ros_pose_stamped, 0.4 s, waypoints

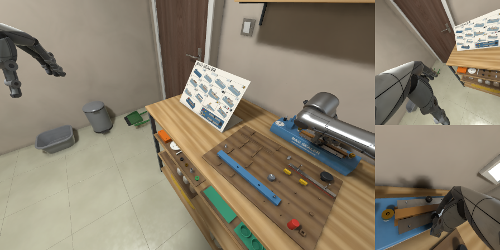R 625 -571 78, -1 -4 -100, -12 -99 4, 4, tips 17 36 122, 19 65 123, 7 47 73, -11 45 65. L 473 400 413, 0 0 -100, -100 0 0, 104, tips 9 10 133, 25 -112 135, 6 -113 135, -11 -113 131. Base. Camera 139 6 569, 76 4 -65, 6 -100 0
right_pose: {position: {x: 0.6249, y: -0.5707, z: 0.0776}, orientation: {x: 0.998, y: -0.058, z: -0.002, w: 0.019}}
right_gripper: {position: 0.0041}
right_thumb: {thumb_x: 0.0173, thumb_y: 0.0356, thumb_z: 0.1217}
right_index: {index_x: 0.0186, index_y: 0.0647, index_z: 0.1231}
right_middle: {middle_x: 0.0072, middle_y: 0.0471, middle_z: 0.0734}
right_ring: {ring_x: -0.0107, ring_y: 0.0445, ring_z: 0.0648}
left_pose: {position: {x: 0.4733, y: 0.3999, z: 0.4132}, orientation: {x: 0.707, y: -0.707, z: -0.001, w: 0.001}}
left_gripper: {position: 0.1037}
left_thumb: {thumb_x: 0.0088, thumb_y: 0.0100, thumb_z: 0.1331}
left_index: {index_x: 0.0249, index_y: -0.1124, index_z: 0.1349}
left_middle: {middle_x: 0.0065, middle_y: -0.1126, middle_z: 0.1353}
left_ring: {ring_x: -0.0113, ring_y: -0.1133, ring_z: 0.1313}
base: {forward: 0.0000, left: 0.0000, turn_left: 0.000}

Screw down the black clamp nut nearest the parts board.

right_pose: {position: {x: 0.6249, y: -0.5704, z: 0.0755}, orientation: {x: 0.998, y: -0.058, z: -0.005, w: 0.021}}
right_gripper: {position: 0.0025}
right_thumb: {thumb_x: 0.0173, thumb_y: 0.0361, thumb_z: 0.1217}
right_middle: {middle_x: 0.0071, middle_y: 0.0479, middle_z: 0.0731}
right_ring: {ring_x: -0.0107, ring_y: 0.0446, ring_z: 0.0648}
left_pose: {position: {x: 0.4727, y: 0.3986, z: 0.4137}, orientation: {x: 0.707, y: -0.707, z: 0.000, w: 0.000}}
base: {forward: 0.0003, left: 0.0002, turn_left: 0.000}
